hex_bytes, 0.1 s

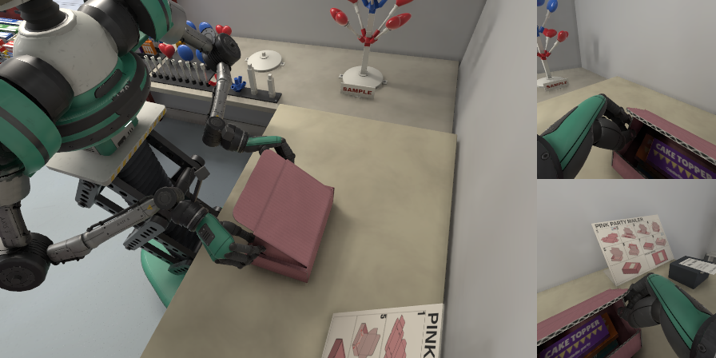R -101 661 318, 72 68 11, 29 -17 -94, 1, tips 18 40 124, 22 61 127, 4 51 124, -12 56 120, -27 51 109. L -20 665 529, 48 68 -56, -84 16 -52, 0, tips 17 -37 125, 23 -57 127, 4 -47 123, -12 -45 120, -28 -49 109. Base. Camera 773, -9 79 61, 99 11 0

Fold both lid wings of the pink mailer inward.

800800800800800800F7F7FF7F38027FE80E80180080C80180081380080081E800800800800800800800FFF8008008008008008008007F4802800800800800800800800800800
